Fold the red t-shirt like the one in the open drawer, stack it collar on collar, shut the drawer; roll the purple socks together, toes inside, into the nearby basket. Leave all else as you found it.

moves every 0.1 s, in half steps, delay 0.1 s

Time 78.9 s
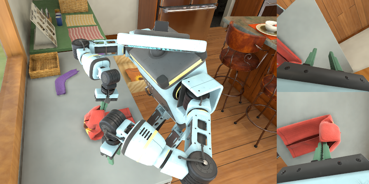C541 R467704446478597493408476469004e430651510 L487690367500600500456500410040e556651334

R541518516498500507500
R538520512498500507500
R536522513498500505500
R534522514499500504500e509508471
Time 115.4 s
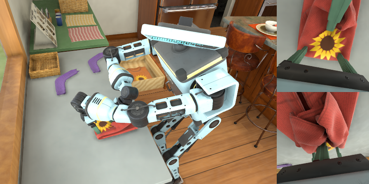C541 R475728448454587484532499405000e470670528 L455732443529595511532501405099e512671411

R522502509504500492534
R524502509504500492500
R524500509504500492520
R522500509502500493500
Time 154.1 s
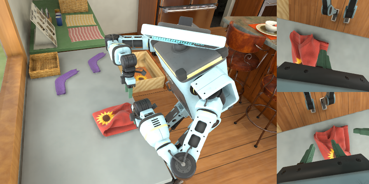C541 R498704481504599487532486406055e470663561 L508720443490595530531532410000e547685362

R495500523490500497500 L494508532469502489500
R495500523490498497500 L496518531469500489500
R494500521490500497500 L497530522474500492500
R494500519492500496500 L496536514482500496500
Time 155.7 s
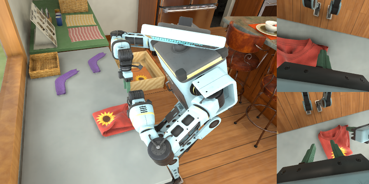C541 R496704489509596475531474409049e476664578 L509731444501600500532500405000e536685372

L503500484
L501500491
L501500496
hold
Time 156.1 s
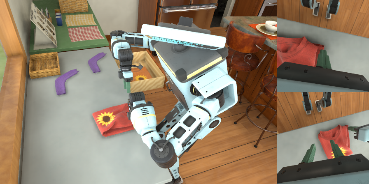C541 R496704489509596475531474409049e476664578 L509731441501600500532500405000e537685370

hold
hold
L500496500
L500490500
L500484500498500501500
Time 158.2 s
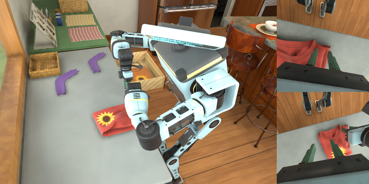C541 R496704489509596475531474409049e476664577 L508730449505598483532483407032e522672383

L500512500500500500494
L499508503
L498506507500500500492
L498502507
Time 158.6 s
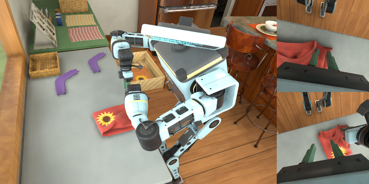C541 R496704489509596475531474409049e476664577 L508732450505598483532483407020e522673384

L498500505499500498492
L498500505
L498498507500500500494
L499498509500500500494
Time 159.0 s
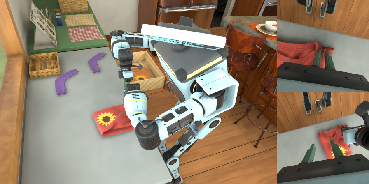C541 R496704489509596475531474409049e476664577 L507731451506598483532482407005e521673385

L497498510
hold
hold
hold
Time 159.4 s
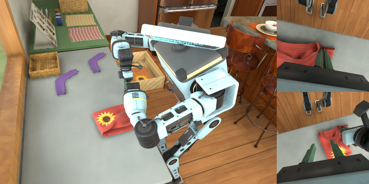C541 R496704489509596475531474409049e476664577 L507731452506598483532482407004e520673387

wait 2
L500500500503500501500
L499496498505500502500
L501492496510500505500
L502488493519500506500
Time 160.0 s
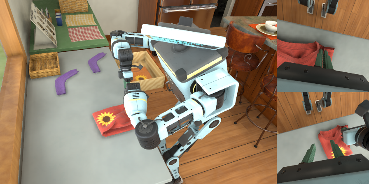C541 R496704489509596475531474409049e476664577 L507730452504599487532487406004e522673384

L504486492523500507500
L503486490527500510500
L501488489529500511500
L502494489530500509500
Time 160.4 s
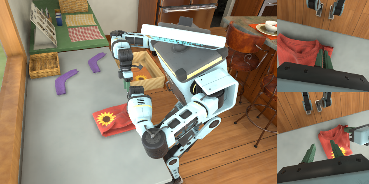C541 R496704489509596475531474409049e476664577 L507727450497600507532508406004e530674372

L502498487530500509500
L502500487529500511500e562508445
L502500487529500511500
L504500488530500509500
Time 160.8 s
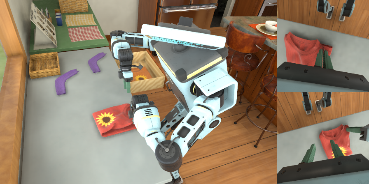C541 R496704489509596475531474409049e476664577 L508727447489595529530531410004e544677360

L502500487530500509500
L502500487529500509500
L502502487526500508500
L502502489521500506500
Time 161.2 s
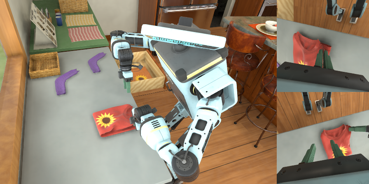C541 R496704489509596475531474409049e476664577 L508727444483585549527552419004e559679352

L501500491515500506500
hold
hold
hold
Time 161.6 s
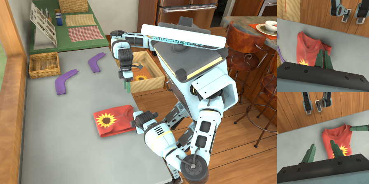C541 R496704489509596475531474409049e476664577 L508727443481582555526558423004e564679350

hold
L501508502504500501500
L499516504509500501512
L500510500499500498500
L501500497488500496513
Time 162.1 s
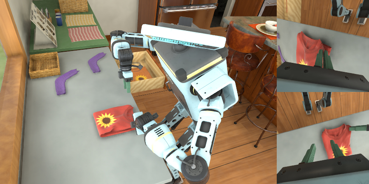C541 R496704489509596475531474409049e476664577 L508729443481580557526560424016e564680350

L502498495477500493500
L504500492469500489500
L502500493466500488500e437482526
L502502493465500489500
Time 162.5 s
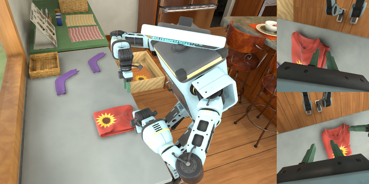C541 R496704489509596475531474409049e476664577 L509729442486590541529543415024e554678354

L501506491464500487500
L501508491464500487503
L504506492467500490500
L503506490470500491500
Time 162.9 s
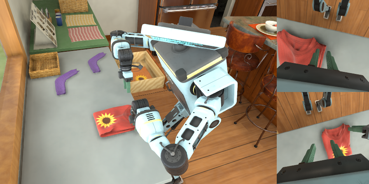C541 R496704489509596475531474409049e476664577 L509730440495599516532516407027e541675362

R499500498500502500500 L503506490476500491500
R497500497 L503504490485500494500
R495500498499504498500 L504494492493502498500
R494500496501508497500 L501482496
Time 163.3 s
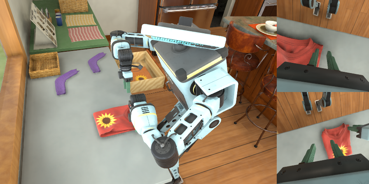C541 R495704488509596475530474408049e476664577 L510731438500600500532500405027e536674366

R492500494501510497500 L499476498500500500500
R489498493501510497500 L499472498500500500503
R489498491501512497500 L499462496e494474496
R489500491501512497500e496492493 L498454494e494468496
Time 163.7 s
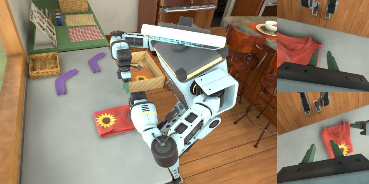C541 R493704487509596475522474406049e475665576 L510725438500600500532500405030e535670365

R487500492501514497500 L496456493
R486498490501514497500 L494466494499500498503
R486500490501514497500 L494474494499502498500
R486500490501514496500 L493478492500504500500
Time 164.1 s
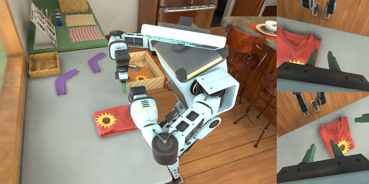C541 R490703485509597475512475404049e474664574 L509716436500600500531500405033e535666364

R486498490501514496500 L492480490501506502500
R486498490501514497500 L490480491501508502503
R486498490501514497500 L489482491500510500500
R487500492501514497500 L489484491502512499500
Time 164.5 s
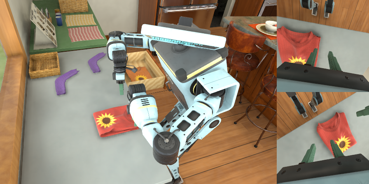C541 R487703483509597475500475403049e473664572 L507712434499600500526500404036e536663363

R487500492501514497500 L489484491502514499500
R486500490501514497497 L489484491501516502503
R486498490501514496500 L489486491501518502500
R486498490501514496500 L486488490501520502500
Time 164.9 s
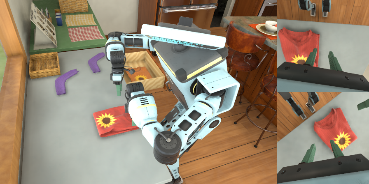C541 R484703481508597475489476403046e473664570 L505708432499600501515501401039e537661362

R488500489501514497500 L483488489503524501500
R486500490501514497500 L482490489503524501503
R486500490501514497500 L482490489501526502500
R487498492501514497500 L482490489501528502500
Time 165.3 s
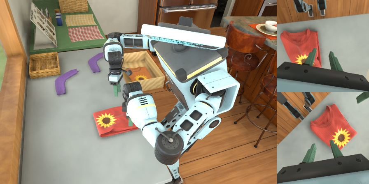C541 R481703478508597475478478405046e472664568 L501706430498600503497503400042e537660361

R487498492501514497500 L482492489503530501500
R486500490501514496500 L482494489503530501500
R486500490501514496500 L481494487501532504500e503490497
R489500491501514497500 L479494488501534504503e503490497
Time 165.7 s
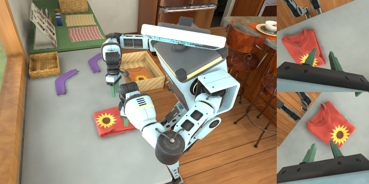C541 R478703476509597475467479408046e471664566 L497704428498600504474504403042e538658360

R491498492501510497500 L482496491503528501500e503496497
R494500494499506498500 L487500494503520501500
R494500496500506500500 L489500493501518502500
R495500498502506499500 L487498494501520502500
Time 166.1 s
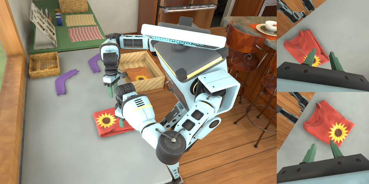C541 R476703475509596475461480410046e471664565 L494703425497600506455504411045e539658359

R495500498502506499500 L485498493503526501500
R492500496499506498500 L482498491503530501500
R494500496499506498500 L485500493501526502500
R497500497 L490500495501518502500
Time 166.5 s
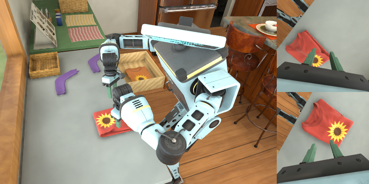C541 R475703474508597475456481412046e471664564 L490703424498600508438505421045e539658359

L495500498
hold
L500500500500500500500
hold
R497500499500502500500 L498500501
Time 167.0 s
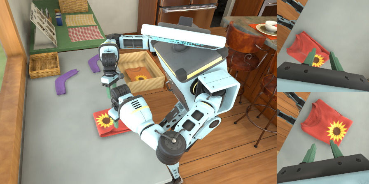C541 R475703474508597475455482412046e471664564 L489703423498600508434505425045e539658359

R494504496501506497500 L494504500500504500500
R489510493502510495500 L486510503502508499500
R482518489503518490500 L479518505504512499500
R474522486502524489497 L470522506504516499497
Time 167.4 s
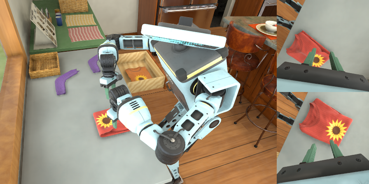C541 R472705472510597476447485416046e470665562 L486705424499600510430506429045e537660361

R471526482504528486500 L465526508505518496500
R468528481503530484500 L463528508505520496500
R468528479504530486500 L464528506506520498500
R468526479504530486500 L464526506506520498500
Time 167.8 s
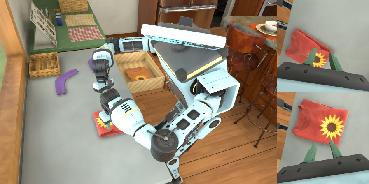C541 R465711468516596476429494430043e470668557 L478711425503599514420511441042e533663365

R470528479506530485500 L464526506504520499500
R468528481506530485497 L462528507504520499500
R468528481504530486500 L463528508506520498497
R470526479504530486496 L463528508506520498500
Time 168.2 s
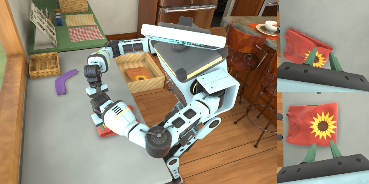C541 R458717463522594475415506448040e470671551 L470717427508598517412514454040e528666372

R470524481504530486500 L466526505504518499500
R473524482502526489500 L468522505504516499500e479502530
R478518486501520491500 L474516505504514499500e483498525
R484512491502514493500 L482510504502510499500
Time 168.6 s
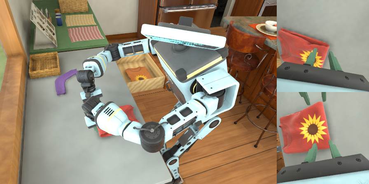C541 R453722460526593473408516465039e470673545 L463722428512598519407517467039e523667379

R492506494501508497500 L492506503
hold
hold
hold
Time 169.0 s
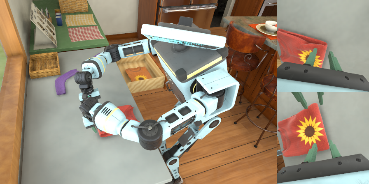C541 R452723459526593473407517469039e470674544 L462722428512598518407517468039e522667380

R500504500 L500506500
R498508501 L500510500501500502500
R498514501 L502514499
R498516501499500503500 L503516501499500503500
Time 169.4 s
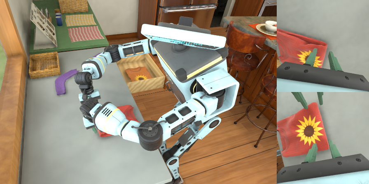C541 R451724459526593473407517469039e470674544 L462724428511598519407517468039e523668379

R498518501 L501518502499500503500
R498518501499498503500 L501518502
R497518499 L503518501499500503500
R497516499501500502500 L501518502
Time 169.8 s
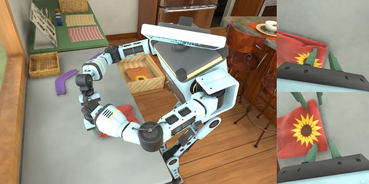C541 R451728459525593472407515468039e471676545 L463728429509598518406515468039e523670379

R498514501501500502500 L500514500501500502500
R498512501 L500512500501500502500
hold
hold
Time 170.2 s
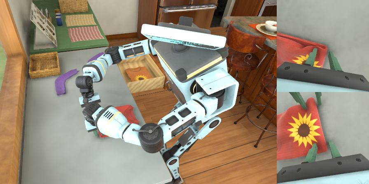C541 R450730459524593472406515468039e471677544 L463731429508598518406514468039e524672379

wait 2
L500502500
R500502500 L501506502
L501508502
R500504500 L501508502
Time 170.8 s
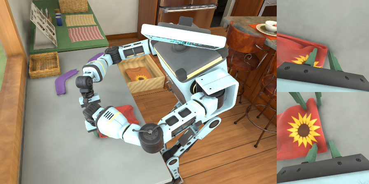C541 R451731459524593472406515468039e471677544 L463732429508598518406514468039e524672380

L501506502
L501506502
R502502499 L501508502
L501508502
